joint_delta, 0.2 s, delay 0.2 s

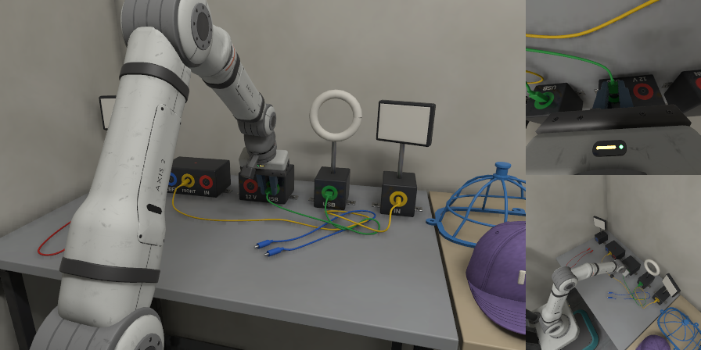R joints -5 25 100 4 29 -5, 688 58 53, 44 7 -89, -11 99 2, 17. Torso joints 318. Base. Camera -197 -316 417, 87 38 -32, 40 -92 -2

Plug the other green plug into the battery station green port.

R500515481506493495492 B500500500
